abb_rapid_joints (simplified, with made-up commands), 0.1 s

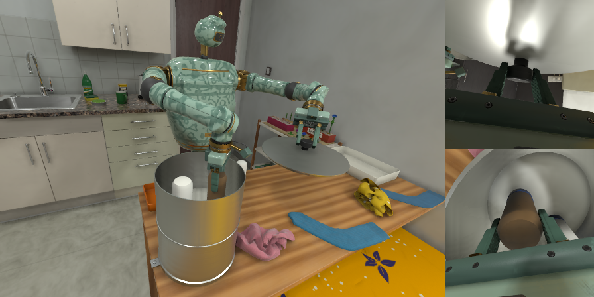R joints 92 18 -102 54 -112 97 -42, 585 -170 1167, 0 1 -100, 74 -67 0, 60. L joints 88 31 -79 69 110 -59 2, 661 113 1306, 50 -55 -67, 75 67 2, 39. Torso joints 539. Base. Camera 1084 -449 1554, -79 45 -42, 46 88 8
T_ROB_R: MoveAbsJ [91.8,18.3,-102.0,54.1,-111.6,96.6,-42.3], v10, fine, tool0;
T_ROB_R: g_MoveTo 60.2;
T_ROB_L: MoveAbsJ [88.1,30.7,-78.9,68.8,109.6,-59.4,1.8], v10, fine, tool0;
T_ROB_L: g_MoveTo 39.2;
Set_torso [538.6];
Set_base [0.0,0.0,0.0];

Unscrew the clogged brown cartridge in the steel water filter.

T_ROB_R: MoveAbsJ [93.3,18.4,-104.4,55.0,-109.7,96.2,-67.9], v100, fine, tool0;
T_ROB_R: g_MoveTo 50.1;
T_ROB_L: MoveAbsJ [88.2,31.0,-79.0,69.5,109.3,-59.3,2.3], v30, fine, tool0;
T_ROB_L: g_MoveTo 29.4;
Set_base [0.0,-0.1,0.0];
